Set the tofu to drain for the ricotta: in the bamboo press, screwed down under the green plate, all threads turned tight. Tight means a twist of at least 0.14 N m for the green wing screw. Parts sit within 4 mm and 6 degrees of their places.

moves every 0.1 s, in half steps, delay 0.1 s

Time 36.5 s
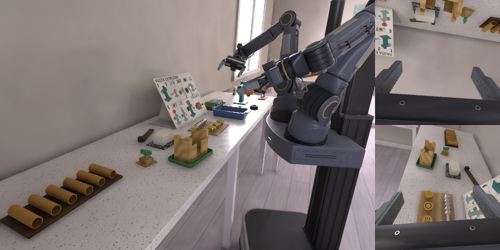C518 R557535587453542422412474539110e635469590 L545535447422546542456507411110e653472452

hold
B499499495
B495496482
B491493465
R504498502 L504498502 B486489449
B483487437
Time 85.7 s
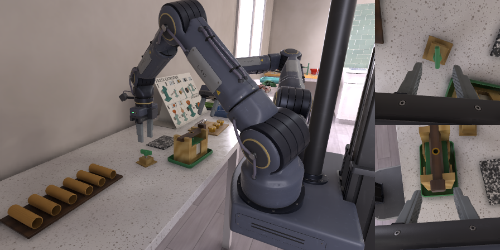C518 R518571492467581451417500556050e615516527 L460586457499600500544500590047e496489398

hold
L499498497
hold
hold
L501512498500502500500
L502526496
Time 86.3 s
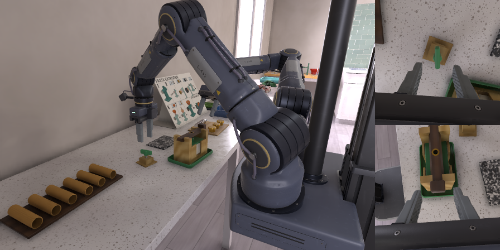C518 R518571492467581451417500556050e615515527 L460586457499600500544500590047e496489398

L504546497499504497500
L504556497
L502556496
L500544496
L502530496
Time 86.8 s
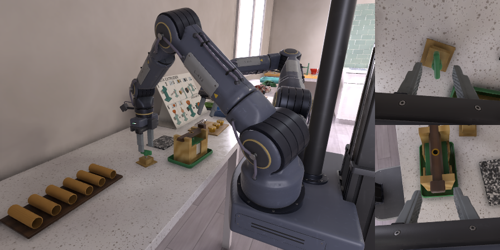C518 R518571492467581451417500556050e615515527 L460596457501600500546500589047e493493402

L501516498502502501500
hold
L501500498
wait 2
L501498498500500500460
L501498498500500500460
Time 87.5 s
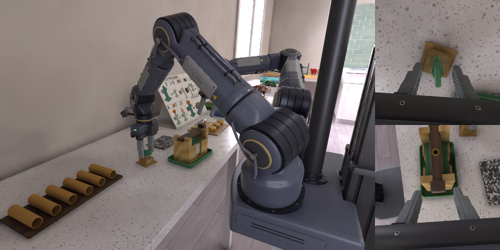C518 R518571492467581451417500556050e615515527 L460601457500600500547500588047e492495403

L501498498500500500460
hold
L501500498500500500465
hold
hold
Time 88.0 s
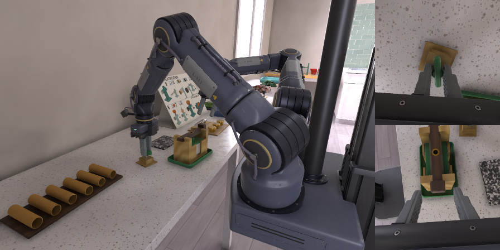C518 R518571492467581451417500556050e615515527 L460601457500600500547500588017e492495403

hold
R502496501 L499494497
R507488508 L500486496
R513476522 L501470498500498500500
R522462538 L504452497500496500500
R528454547 L506430501500490500500
R530454553 L513412502500480500500
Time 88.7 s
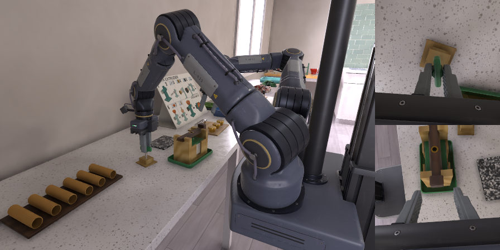C518 R520567496467581451417500556050e618515526 L460596457500600500546500589017e493493402

R526462546 L526406506500470500500
R519472534 L546404512500464500500
R512484517 L565420517499462502500
L584438524499460502500
L598462528500460500500
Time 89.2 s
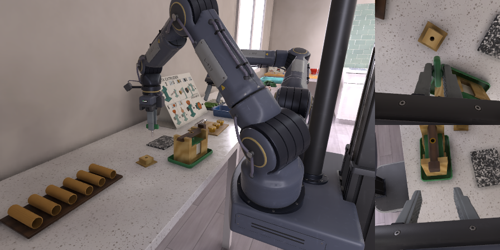C518 R526559507467581451418500557050e623514524 L469574460500600500522500598017e504482398

L605484532500460500500
L606500530500462500500
R501498498 L606512530500462500500
L586516525502468501500
L561514517502476501500
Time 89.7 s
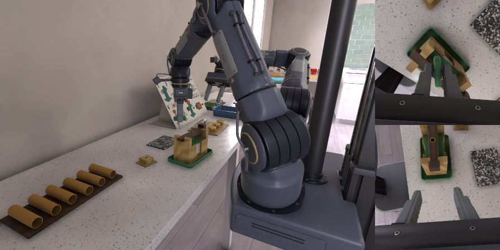C518 R526559507467581451417500556050e623514524 L495571468499600499487501599017e519477402

L536508509501462498500
L514502503501428498500
L503500499500396500500
L501498498500386500500
L502498496502386501500
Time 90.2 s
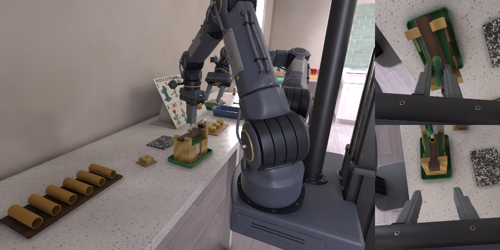C518 R526559507467581451417500556050e622514524 L503573471500600499440500580017e527477406

L500498496502384501500
L500500496499384502500
L501500498500384500500
L501498498500410500500e544510524
L501498498500450500500
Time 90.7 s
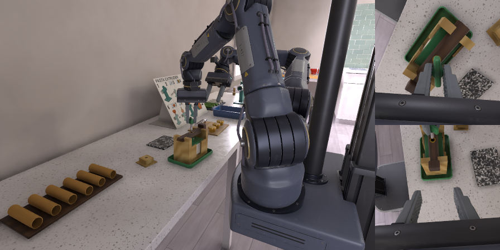C518 R526559507467581451417500556050e622514524 L503573470500600499400500492017e537478410

L501498498
hold
hold
hold
L502500496502498501500
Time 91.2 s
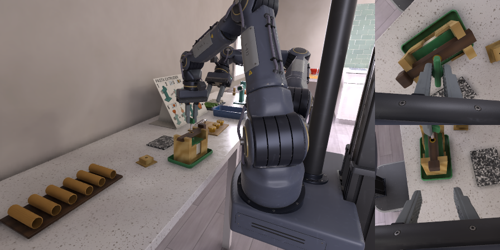C518 R526559507467581451417500556050e622514524 L503573471500600499404500470017e541479412

L502502496e512502504
L503504495502500501500e516504508
L503508495e515506510
L502512496
L502514496
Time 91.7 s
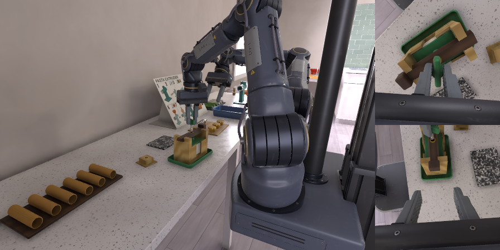C518 R526559507467581451417500556050e622514524 L504574470500600500405500470017e543479412

L501510498
L501506498502508501500
L500504496500546500500
L500504496500588500500
L500504496500612500500
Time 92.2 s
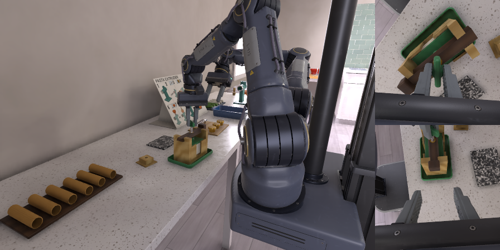C518 R526559507467581451417500556050e622514524 L504576470499600500401499490017e542479413

L500504496499620502500
L500504496499622502500
L499504497500620500500
L499504497500622500500
L499504497499622502500
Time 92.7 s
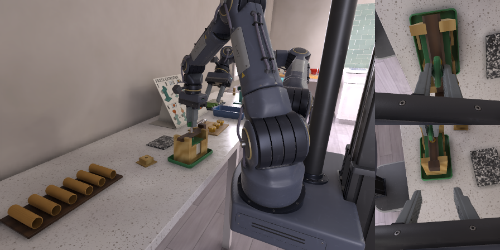C518 R526559507467581451417500556050e622514524 L504576470499600500441499580017e532477408

L499504497499620502500
L499504497499622502500
L499504497499620502500
L499504497499622502500
L499504497500622500500
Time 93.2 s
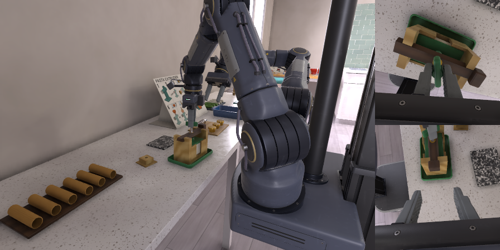C518 R526559507467581451417500556050e622514524 L504576470499600501539500592017e521478404

L499504497500622500500
L499504497499622502500
L501504498499622502500
L501504498499618502500
L501504498499622502500
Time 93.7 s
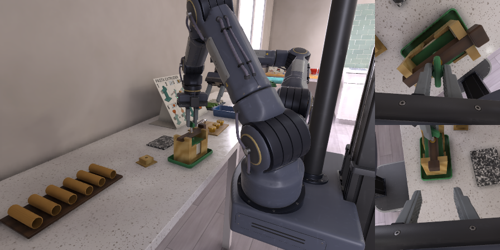C518 R526559507467581451417500556050e622514524 L504577470499600501597500523017e511480401

L501504498499620502500
L502504496499620502500
L502504496499620502500
L502504496499622502500
L502504496499622502500
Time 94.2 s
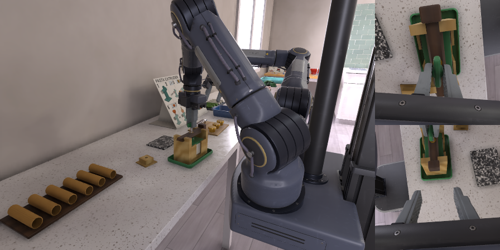C518 R526559507467581451417500556050e623514524 L504577470500600501559501420017e502484399

L502504496499620502500
L502504496499622502500
L502504496499622502500
L502504496497620501500
L502504496497622501500
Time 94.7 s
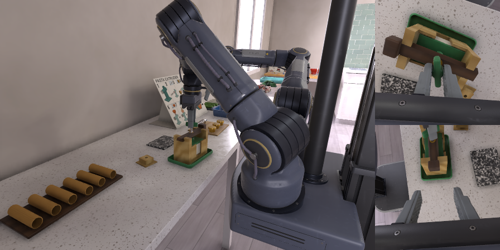C518 R526559507467581451417500556050e623514524 L504577470499600501460501408017e494489397

L500504496500620500500
L500504496500612500500e463538497
L500504496500572500500
L500504496500530500500
hold
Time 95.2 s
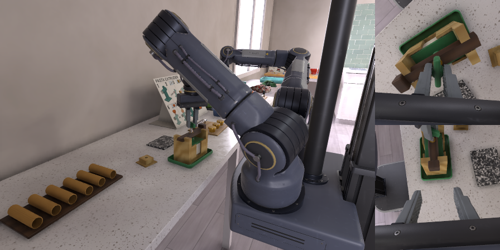C518 R526559507467581451417500557050e623515524 L504577470500600500405500469017e487496397

L500504496500502500500
hold
hold
L500504496500500500537
hold
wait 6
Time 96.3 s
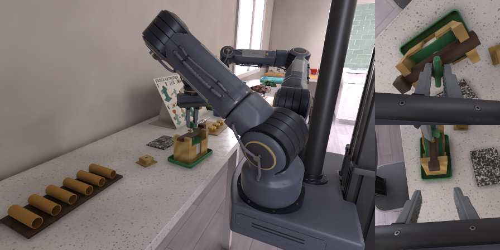C518 R526559507467581451417500556050e623514524 L504577470500600500405500470017e487496397

hold
L501498498
hold
hold
L501498498500492500500
L501498498500454500500
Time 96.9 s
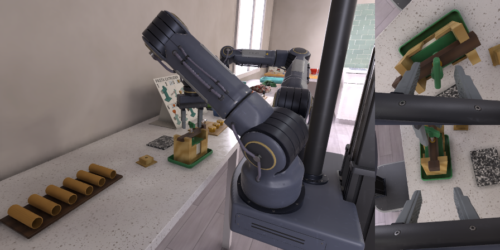C518 R526559507467581451417500556050e623514524 L504578470500600500405500470054e486497397

L501498498500410500500
L501498498502388501500
L501498498503384499500
L501498498503380499500
L500498496501380498500
